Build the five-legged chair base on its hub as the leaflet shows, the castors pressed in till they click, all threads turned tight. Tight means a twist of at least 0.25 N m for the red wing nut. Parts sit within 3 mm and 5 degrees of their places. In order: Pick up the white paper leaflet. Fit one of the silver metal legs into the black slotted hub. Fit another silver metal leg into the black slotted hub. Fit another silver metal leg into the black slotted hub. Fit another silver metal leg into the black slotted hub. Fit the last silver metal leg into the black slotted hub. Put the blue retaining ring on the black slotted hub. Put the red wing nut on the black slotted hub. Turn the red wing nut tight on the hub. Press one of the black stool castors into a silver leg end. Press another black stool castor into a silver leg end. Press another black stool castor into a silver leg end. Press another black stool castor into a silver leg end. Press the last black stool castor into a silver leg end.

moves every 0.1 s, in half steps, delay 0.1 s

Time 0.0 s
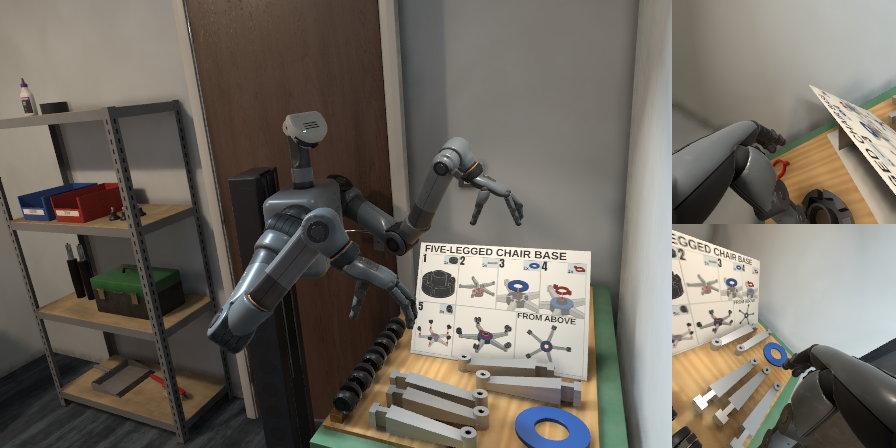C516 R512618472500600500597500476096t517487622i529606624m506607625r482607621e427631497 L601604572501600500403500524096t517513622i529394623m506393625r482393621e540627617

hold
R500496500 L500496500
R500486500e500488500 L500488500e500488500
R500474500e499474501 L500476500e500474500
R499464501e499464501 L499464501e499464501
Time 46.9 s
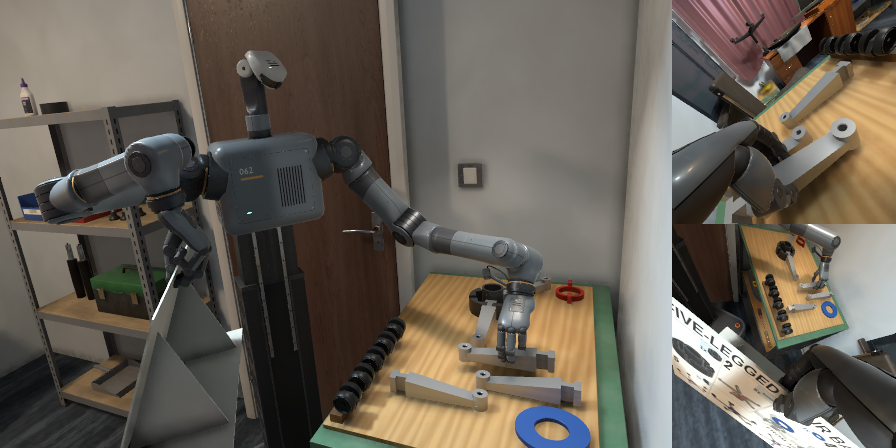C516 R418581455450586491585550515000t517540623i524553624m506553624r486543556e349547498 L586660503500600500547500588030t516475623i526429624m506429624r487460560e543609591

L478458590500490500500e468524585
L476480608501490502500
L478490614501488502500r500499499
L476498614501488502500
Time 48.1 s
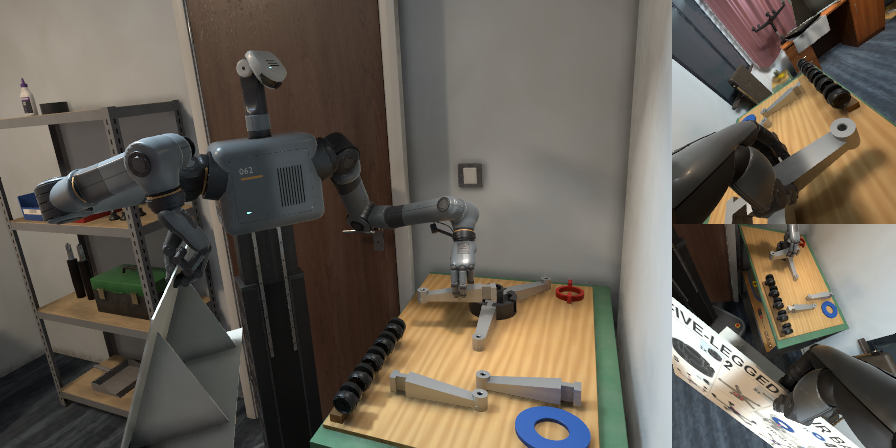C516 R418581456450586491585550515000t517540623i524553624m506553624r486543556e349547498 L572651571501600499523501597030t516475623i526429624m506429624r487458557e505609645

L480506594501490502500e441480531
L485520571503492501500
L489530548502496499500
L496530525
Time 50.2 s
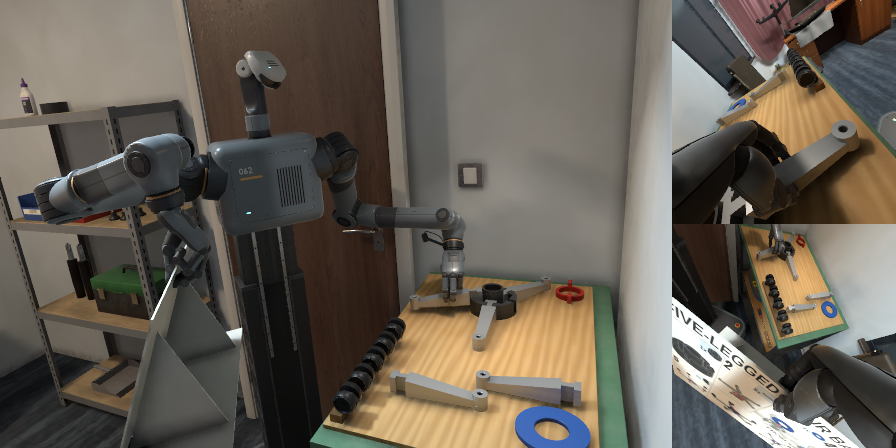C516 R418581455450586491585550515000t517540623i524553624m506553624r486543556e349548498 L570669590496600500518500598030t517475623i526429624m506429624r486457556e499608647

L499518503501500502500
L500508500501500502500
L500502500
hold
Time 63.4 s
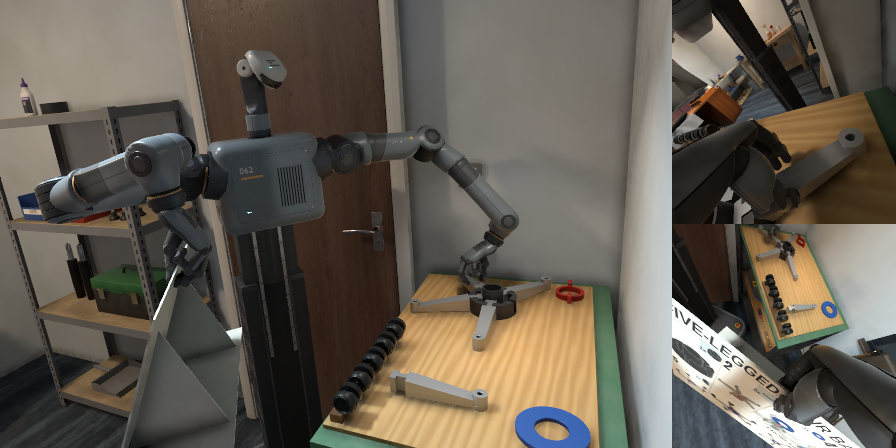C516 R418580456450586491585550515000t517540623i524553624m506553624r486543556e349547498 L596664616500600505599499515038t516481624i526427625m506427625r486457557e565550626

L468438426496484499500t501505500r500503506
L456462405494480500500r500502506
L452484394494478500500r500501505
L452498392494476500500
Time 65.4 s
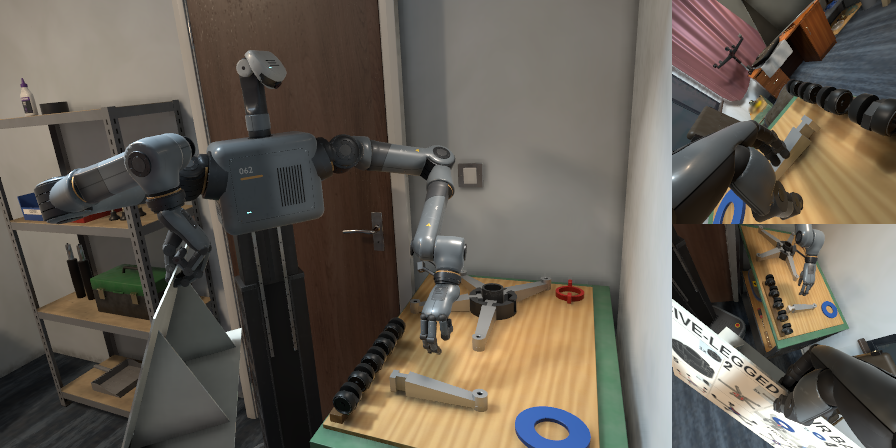C516 R418581456450586491585550515000t517540623i524553624m506553624r486543556e349547498 L544657501511599492555500583049t517486624i526421625m506421625r487460567e567573604

L467510425498482494500
L476512443498486494500
L486514465499492496500
L492514482499494498500
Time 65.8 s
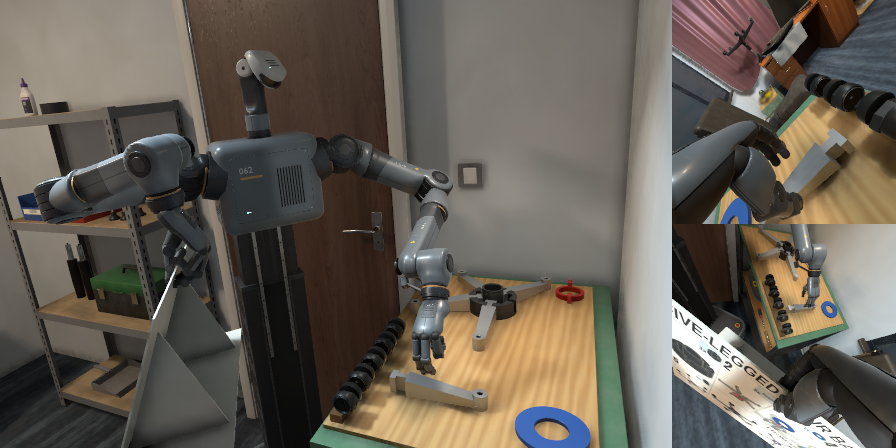C516 R418581455451586491585550515000t517540623i524553624m506553624r486543556e349547498 L538659488515599493547500589049t517486624i526421625m506421625r487460567e563586596

L497508492
hold
hold
Rt509540477
hold
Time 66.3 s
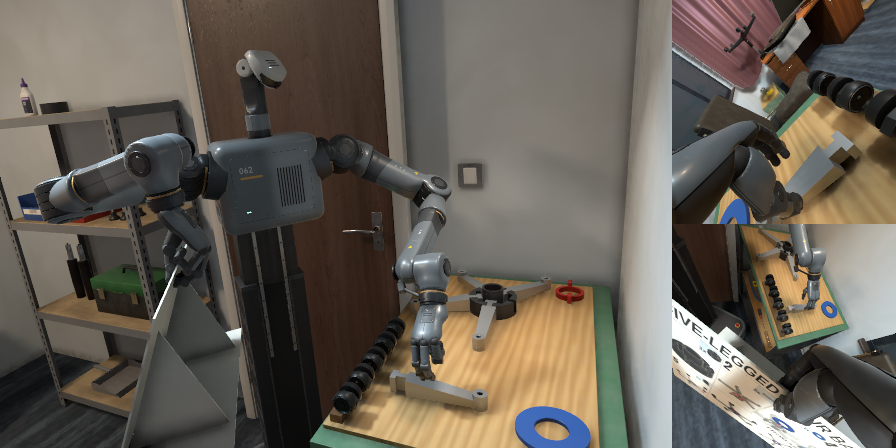C516 R418581456451586491585550515000t517540623i524553624m506553624r486543556e349547498 L538660487515599493545500589049t517486624i526421625m506421625r487460567e562587595

hold
L501512502
L501526502497500499500
L501544502
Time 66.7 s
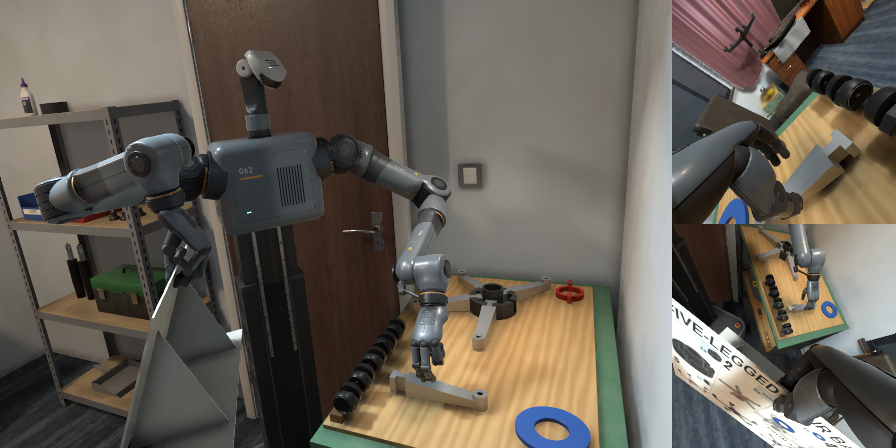C516 R418581456451586491585550515000t517540623i524553625m506553624r486543556e349547498 L538663487516598492545500589049t517486624i526421625m506421625r487460567e561589595

L501554502
L499548503
L498532501
L500514500
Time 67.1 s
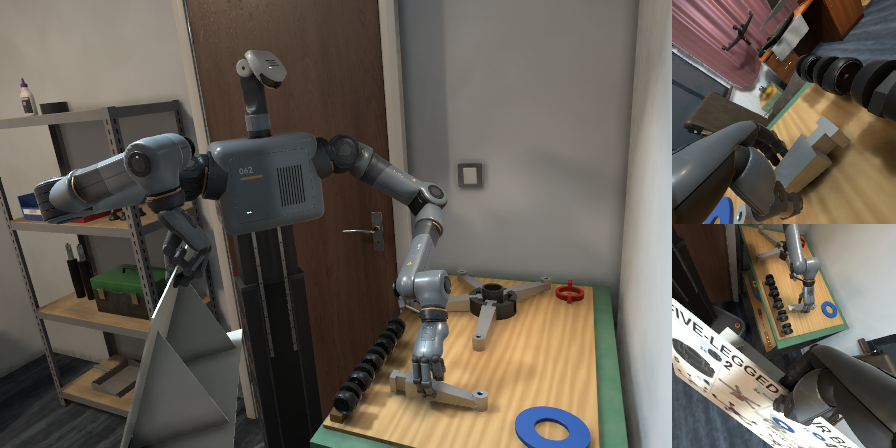C516 R418581455451586491585550515000t517540623i524553624m506553624r486543556e349547498 L538672487516598492545500589049t517486624i526421625m506421625r487460567e558593594

hold
hold
hold
Lt500494500i499506500m500506500
Lt500489500i499511500m500512500
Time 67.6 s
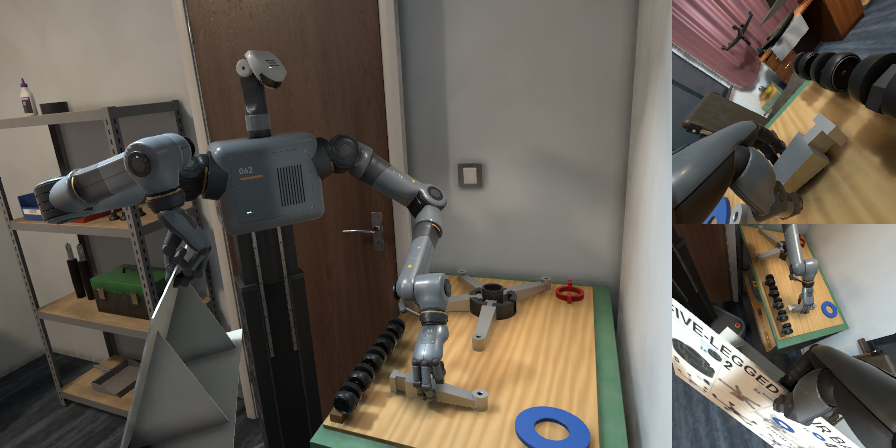C516 R418581456451586491585550515000t517540623i524553625m506553624r486543556e349547498 L538673487516598492545500589046t517485624i526422625m506422625r487460567e558594594

Lt500488500i499512500m500512500
Lt500489500i500499500m500501500
Lt501495499i500502499m500502498r500500499
Lt502485496i499508498m500507497r500500497
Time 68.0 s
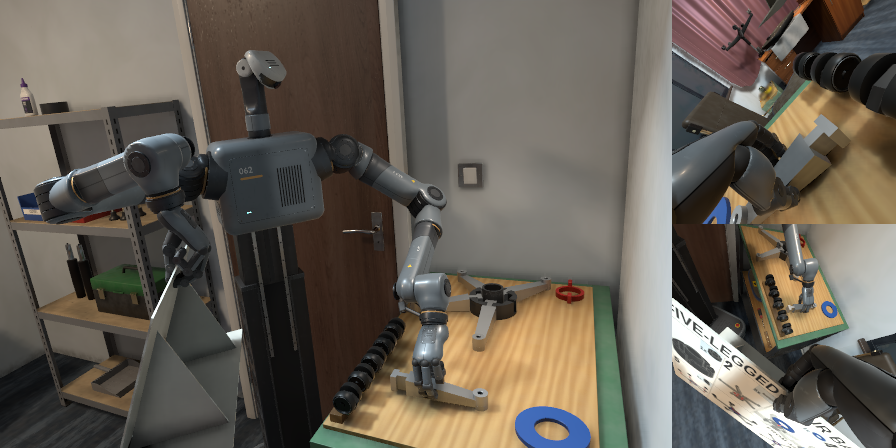C516 R418581456451586491585550515000t517540623i524553625m506553624r486543556e349547498 L538673487516598492545500589033t517476624i526427625m506428625r487460567e558594594

Lt503477492i499515496m500515494
Lt502476492r500500497
L501488502t503473492i499517496m500516495r500500497
L503466503r500500497
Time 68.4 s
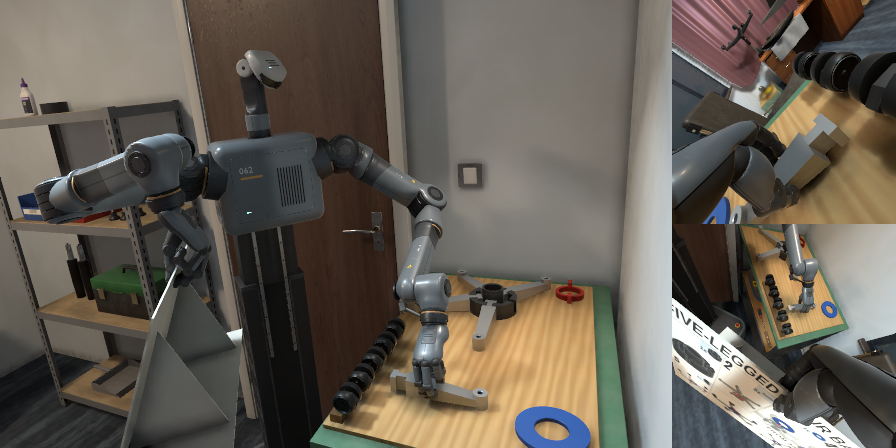C516 R418581455450586491585550515000t517540623i524553625m506553624r486543556e349547498 L538672487516598492545500589030t517476623i526430624m506431624r487460563e558593594

L518446509t503473491m500515495r500500497
L543434521500502500500t503472491i499515496r500500497
L569446535500506500500
L592470544500508500500r500499498
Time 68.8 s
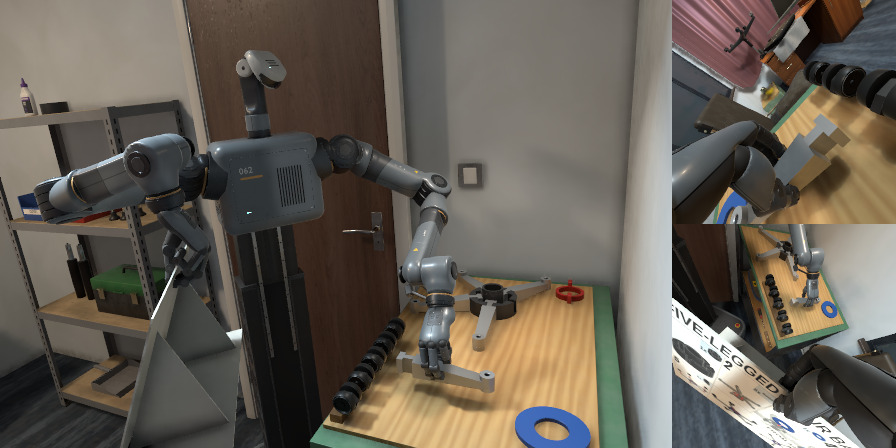C516 R418581455451586491585550515000t517540623i524553624m506553624r486543556e349547498 L547661491516598491547500588030t517477623i526430625m506431625r487460559e564582599

L605488552500508500500
L610494553500508500500
L608496554500508500500m500514495r500499499
L604496557500508500500
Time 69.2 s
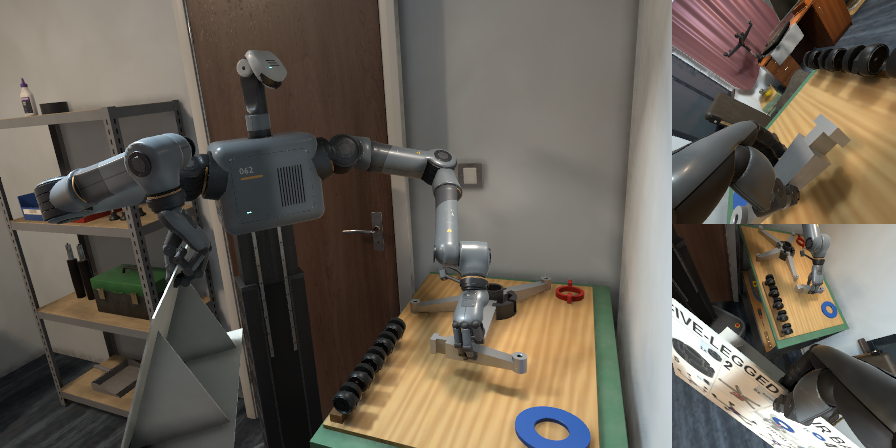C516 R418581455450586491585550515000t517540623i524553625m506553624r486543556e349547498 L570659502515598490552501585030t517477623i526430625m506431625r487459558e569567603

L602496562502508499500
L599496565502508499500r500499499
L596496570500510500500
L590498577500510500500
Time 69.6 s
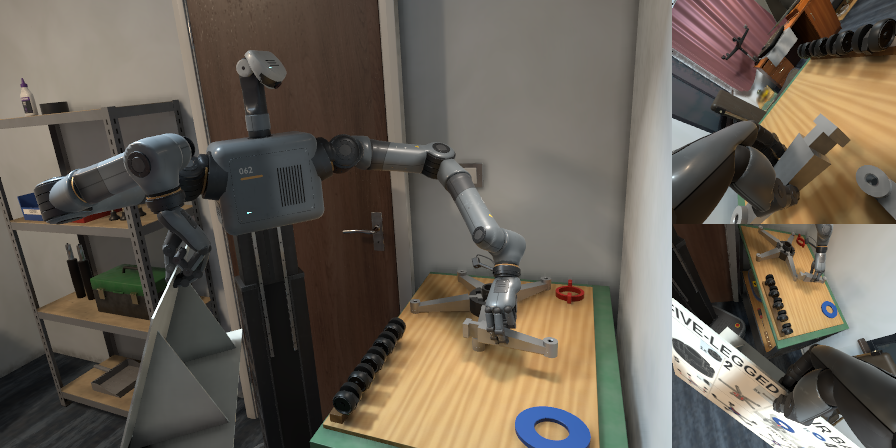C516 R418581455451586491585550515000t517540623i524553624m506553624r486543556e349547498 L592658516514598489558501582030t517477623i526430625m506431625r486458557e569566608

L586498582502510499500
L582496588502510499500
L575496593500510500500
L568496597500510500500
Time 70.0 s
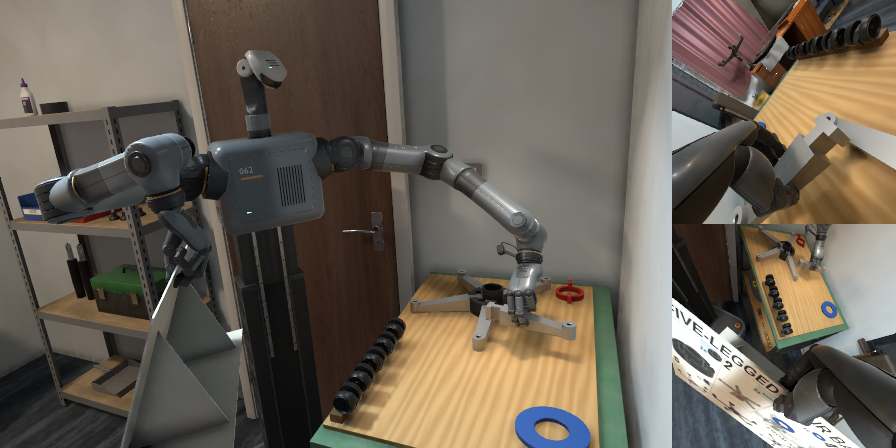C516 R418581455451586491585550515000t517540623i524553624m506553624r486543556e349547498 L610658535513598488564501577030t517477623i526430625m506431625r486457556e568567612

L563496597502510499500
L557498590502510499500e499506496
L548500578502508499500e502510487
L541500562502506499500e500514483
